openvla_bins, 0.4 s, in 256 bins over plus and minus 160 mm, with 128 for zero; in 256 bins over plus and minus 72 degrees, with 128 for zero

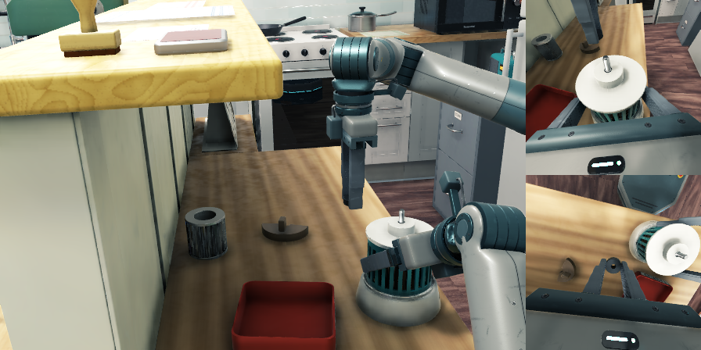R 167 43 994, 5 93 36, 13 35 -93, 33. L 233 143 913, -21 27 94, 95 -16 26, 106. Camera 562, -5 -93 -36

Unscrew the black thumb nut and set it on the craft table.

124 164 153 129 154 138 57 128 128 128 128 128 128 201
